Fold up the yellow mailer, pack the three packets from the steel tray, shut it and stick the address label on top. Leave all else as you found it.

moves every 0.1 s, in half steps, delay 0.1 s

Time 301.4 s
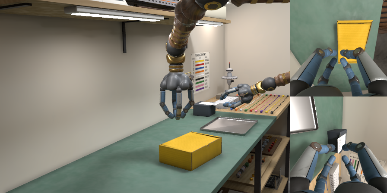C509 R624591731422540548513435575040t500470679i530500679m500530679r471500679e755519639 L531573568500600500600500505023t500521679i521499679m500479679r479500678e548462472

hold
R499500498501500502500
R494512502505500509500
R490524506510500515500
R488532509512500519500
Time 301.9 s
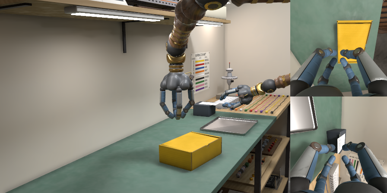C509 R622593732420534550517433573040t500470679i530500679m500530679r471500679e751526635 L531573568500600500600500505023t500521679i521499679m500479679r479500678e548463472

R488530509512500519500
R486518508
R482506509
R479496512
R478496510
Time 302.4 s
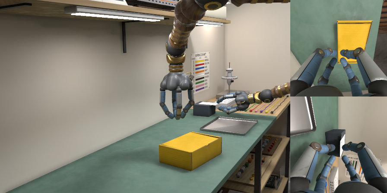C509 R617597736417525551522432570040t500470679i530500679m500530679r471500679e736531630 L531573568500600500600500505023t500521679i521499679m500479679r479500678e548462472

R479496512
R480498510
R490496502
hold
R507494495
